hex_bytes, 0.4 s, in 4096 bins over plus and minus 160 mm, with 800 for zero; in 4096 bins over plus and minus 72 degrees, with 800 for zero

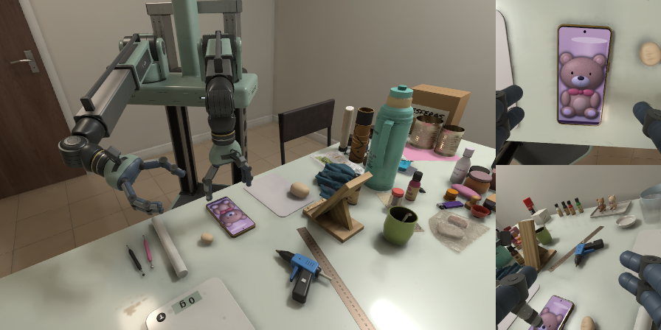R -189 345 489, 92 26 -29, -37 33 -87, 79, tips 0 -49 146, 12 47 147, -12 47 147. L -67 438 621, 2 100 0, -82 2 -57, 106, tips 0 62 145, 12 -61 147, -12 -61 147. Camera 546, -1 51 86, 100 3 0

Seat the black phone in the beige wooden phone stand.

64B8A087F8008008005D68008008008008008008008008007F28119E1800800800278800800800800800800800800800
